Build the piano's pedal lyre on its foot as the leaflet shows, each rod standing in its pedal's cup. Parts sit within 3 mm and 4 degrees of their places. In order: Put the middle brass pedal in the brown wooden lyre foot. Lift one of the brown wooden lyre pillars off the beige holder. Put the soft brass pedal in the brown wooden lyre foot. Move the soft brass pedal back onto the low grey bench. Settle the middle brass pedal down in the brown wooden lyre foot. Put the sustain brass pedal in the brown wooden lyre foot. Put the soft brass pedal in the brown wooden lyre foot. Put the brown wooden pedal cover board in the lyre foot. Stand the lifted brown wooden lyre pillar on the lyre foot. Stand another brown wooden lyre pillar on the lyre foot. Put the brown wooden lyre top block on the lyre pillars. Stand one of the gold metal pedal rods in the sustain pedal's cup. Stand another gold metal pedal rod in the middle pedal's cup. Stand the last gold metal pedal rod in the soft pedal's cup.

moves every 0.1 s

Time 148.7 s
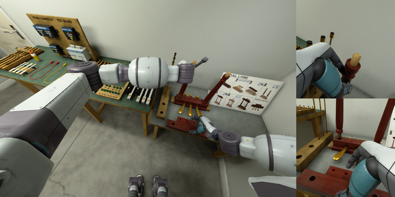C553 R577673323458588520530493595047t522512653i522604655m509554593e666558235 L567608391567568529540500408009t521462653i523420654m509445579e428575342

L500508500
L499507500
L499507500
L500509499t505476492m500499500e500502499
L500511499
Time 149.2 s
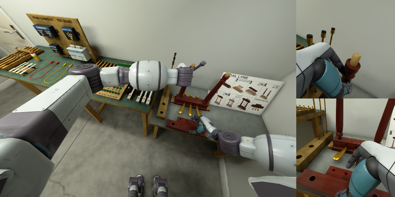C553 R577673323458588520530493595047t522512653i522604655m509554593e667558235 L567613391567568529540500408009t521462653i523420654m509445579e428577341

L500512500
L500513500
L500510500
L500508500
hold
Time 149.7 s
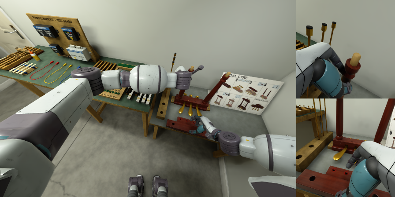C553 R577673323458588520530493595047t522512653i522604655m509554593e667558235 L568619391567568530540500408009t522462653i523420654m509444579e428581340

hold
hold
L499501499t503482495i503519494
Lt501494499i501506499
L498501499t500501500i500499500
hold
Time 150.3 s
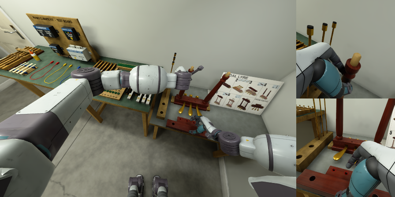C553 R577673323458588520530493595047t522512653i522604655m509554593e667558235 L567619391567568530540500408011t522464653i523420655m509444579e428581340

L498500500i500499500
L498500500t500501500e499496502
L497499499t500503500i500498500
L496499498t500508500i499493500m500501504
L492497497t499511500i498489500m500500507
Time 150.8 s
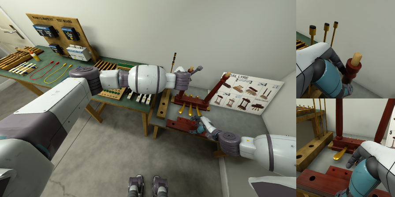C553 R577673323458588520530493595047t522512653i522604655m509554593e666558235 L566618390567568530540500409017t522467653i523416655m509444579e427580340

L487496494i499492500m500500507
L479494490500501501500t500505500m499500508e478495497
L474492486500502502500m499501506e472491497
L479486478501507505500m500501506e473483500
L488483472502513508500m500500503e479477503
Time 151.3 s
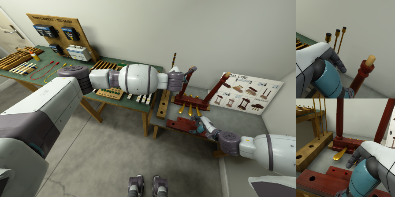C553 R577673323458588520530493595047t522512653i522604655m509554593e666558235 L556616385566569529538501408029t521476653i522408655m508445590e416577339

L496479473502516510500m500500502e485471505
L500478478502516511500e489467506
L499478485503516511500e490464506
L496478492503516511500e488463505
L492479498502516511500e485462503
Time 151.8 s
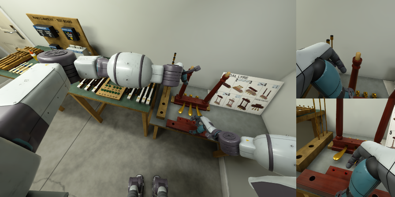C553 R577673323458588520530493595047t522512653i522604655m509554593e666558235 L554604373557581515508512401029t521476653i522408655m508446593e409560341

L489479502502516511500e484461501
L487479506503516511500e483460499
L486479509503516511500e483460497
L484480513503516511500e483460496
L482481515503515511500e485461495
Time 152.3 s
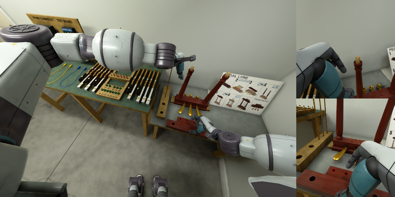C553 R577673323458588520530493595047t522512653i522604655m509554593e667558235 L547595375544589506480516403029t521476653i522408655m508446593e401540341

L480482517503515511500e486463494
L480480518503515511500e489463493
L479481520503515511500e489465492
L478481520504515511500e490466491
L477480519504515511500
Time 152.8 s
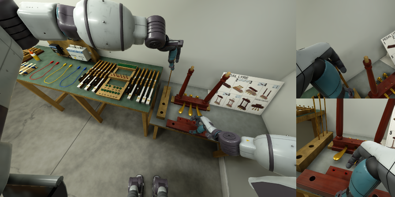C553 R577673323458588520530493595047t522512653i522604655m509554593e667558235 L535585385525597502449515415029t521476653i522408655m508446593e395521337

L476480519503515511500
L476479517503514511500
L477479514503512510500
L481480509502508507500
L486485506501505504500
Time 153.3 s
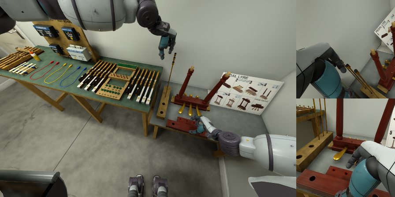C553 R577673323458588520530493595047t522512653i522604655m509554593e667558235 L523575393509599504430509429029t521476653i522408655m508446593e392511333

L492492503
L497498501500501501500
L500500500
hold
hold
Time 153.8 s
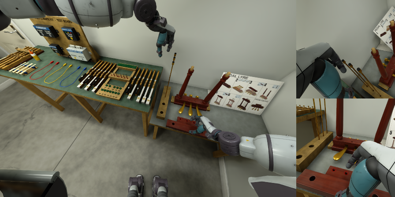C553 R577673323458588520530493595047t522512653i522604655m509554593e666558235 L520572394507600504428508431029t521476653i522408655m508446593e391510332

Lt500504501i500494501m500500505
Lt500515502i502484502m499498523
Lt500524501i506475501m498473550
Lt500531498i508474499m500434555
Lt500523497i507482498m501435537
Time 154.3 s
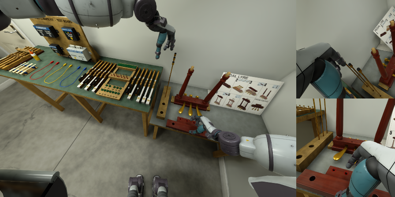C553 R577673323458588520530493595047t522512653i522604655m509554593e667558235 L520572394507600504428508431092t521504654i529379656m507405651e391510332

Lt500515497i506488497m502455511
Li504494498m502478500
hold
Li501498500
Lm500498500
hold
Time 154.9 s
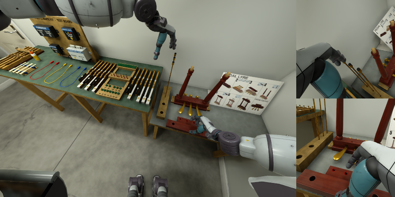C553 R577673323458588520530493595047t522512653i522604655m509554593e667558235 L520572394507600504428508431119t521514652i534370653m509370655e391510332

hold
hold
R499508501 Lt500492502i500505501m500502500
R498516501 Lt500488502i500508501m500506500
R497522502 Lt500486502i500511501m500509500
R497522502 Lt500488500i500510500m500511500
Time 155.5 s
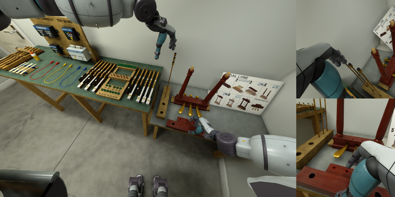C553 R576678323458588520530493595047t522512653i522604655m509554593e666562238 L520572394507600504428508431105t521503654i533379655m509375655e391510332

R497520502 Lt500490500i500510500m500511500
R498518501 Lt500491500i500510500m500511500
R498515501 Lt500491500i500511500m500511500
R498512500 Lt500490500i500511500m500511500
R499507500 Lt500491500i500510500m500511500
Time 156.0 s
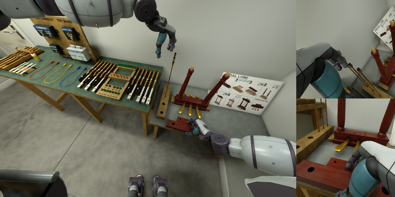C553 R575687324458588520530493595047t522512653i522604655m509554593e664568241 L520572394507600504428508431073t521488654i533396655m509393655e391510332

Lt500491500i500510500m500511500
Lt500491500i500511500m500511500
Lt500492500i500511500m500511500
Lt500491500i500511500m500511500
Lt500491500i500506500m500511500
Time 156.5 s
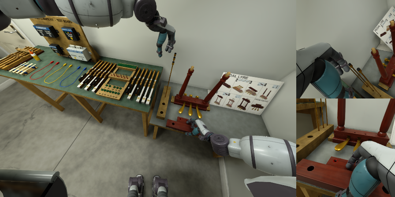C553 R575688324458588520530493595047t522512653i522604655m509554593e663569241 L520572394507600504428508431044t521475654i533412655m509410655e391510332

Lt500492500i500505500m500505500
Lt500496500m500504500
Lt500499499
Rt500502500i500498500 Lt500499500m500501500
Rt500505500i500495500 Lt500499500
hold
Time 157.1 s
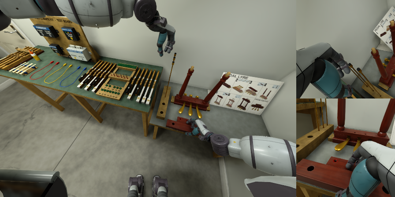C553 R575688324458588520530493595045t522513653i522602655m509554593e663569241 L520572394507600504428508431030t521468653i533417655m509417655e391510332

Rt500504500i500495500 Lt500499500
Rt500504500i500495500
Rt500504500i500495500
Rt500504500i500495500
Rt500499500i500495500
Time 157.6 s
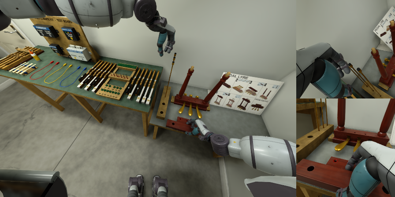C553 R575688324458588520530493595037t522518653i522596655m509554593e663569241 L520572394507600504428508431030t522467654i533417655m509417655e391510332

Ri500495500
Rt500502500i500498500
Rt501513498i501489498m500500498
Rt501523496i502480496m500499496
Rt502527495i504475494
Rm500500496
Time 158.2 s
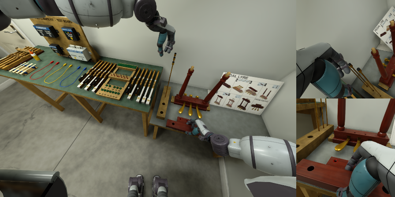C553 R575688324458588520530492595032t522520653i522593654m509554589e663569241 L520572394507600504428508431030t522467654i533417655m509417655e391510332

Rt502527495i504473494m500500496
Ri503474494m500500496
Rm500500496
R500499500
R500496500m500500496
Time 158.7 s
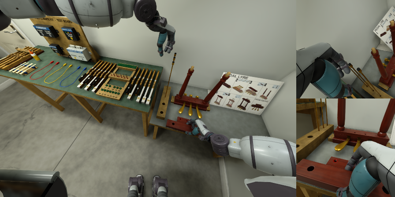C553 R575688324458588520530493595032t521520653i522592654m509554583e663569241 L520572394507600504428508431030t522467654i533417655m509417655e391510332

R500491500e502492501
R500486501m500501497
R500485500
R500485499
R500487500m500501498
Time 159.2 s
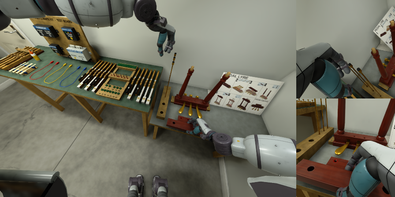C553 R575682324458589520530493595033t521520653i522592654m509555580e665565240 L520572394507600504428508431030t522467654i533417655m509417655e391510332

R501491500
hold
R500499500
hold
hold
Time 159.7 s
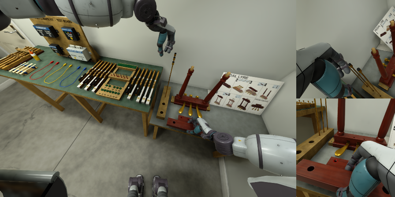C553 R575680324458588520530493595033t521520653i522592654m509556578e665563240 L520572394507600504428508431030t522467654i533417655m509417655e391510332

R500491500
R500482500
R501472502500499500500
R501465502499499501500
R502455506499498501500
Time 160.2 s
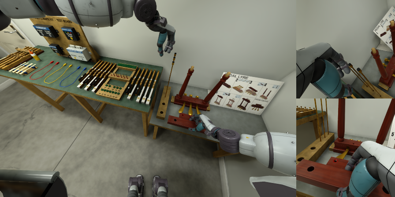C553 R575668325457588519530494595033t521520653i522592654m509556578e666557236 L520572394507600504428508431030t522467654i533417655m509417655e391510332

R503449509498497501500
R504446513498497501500
R505447515498497502500
R507448518499497502500
R508448520499497502500
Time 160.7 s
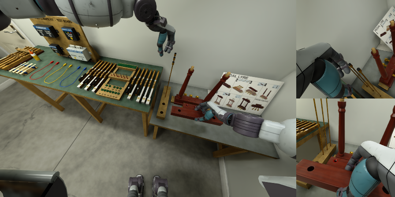C553 R578641332455588513525498597033t521520653i522592654m509556578e668544227 L520572394507600504428508431030t522467654i533417655m509417655e391510332

R509449521499498501500
R509450522499498501500
R509452524499498501500
R510452526
R512453527500499501500
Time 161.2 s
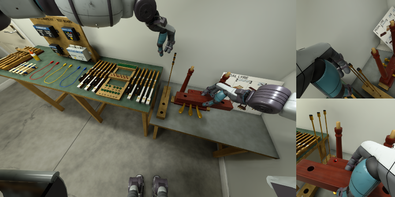C553 R583616344453588510522500598033t521520653i522592654m509556578e669539223 L520572394507600504428508431030t522467654i533417655m509417655e391510332

R512454529
R512455529
R512456530
R512457532501501500500
R512458533 L500500500
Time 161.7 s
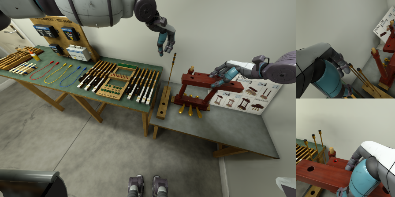C553 R588595358452587510521501598033t521520653i522592654m509556578e668539228 L520572394507600504428508431030t522467654i533417655m509417655e391510332

R513459535502502499500
R513462536503503499500e498503525
R513467538503503498500e497502528
R513474540504504498500 Le500496499
R510492533504504498500
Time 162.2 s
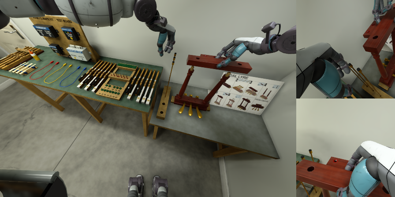C553 R595577378454588515526497597033t521520653i522592654m509556578e667541242 L521572394507600504428508431030t522467654i533417655m509417655e391509332

R506512522503503499500
R503519511
R502515503
R500508499
hold
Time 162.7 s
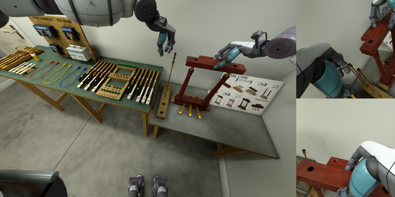C553 R597584384456588518528494596033t521520653i522592654m509556578e666544245 L521572394507600504428508431030t522467654i533417655m509417655e391509332

hold
hold
R500504500500501499500
R499508499501502499500
R499509499
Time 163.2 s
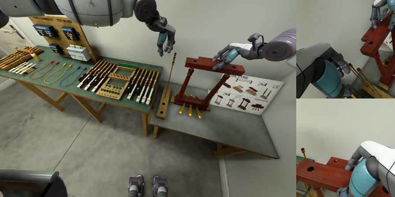C553 R597587384457588520530493595033t521520653i522592654m509556578e666544245 L521572394507600504428508431030t522467654i533417655m509417655e391509332

R499508499
R500507499
R500508499
R500510500
R500511500
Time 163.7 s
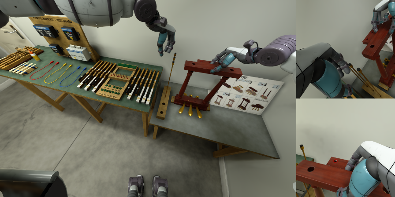C553 R597592384457588520530493595033t521520653i522592654m509556578e666545245 L521572394507600504428508431030t522467654i533417655m509417655e391509332

R500510499
R500508499
R500504499
hold
hold
hold
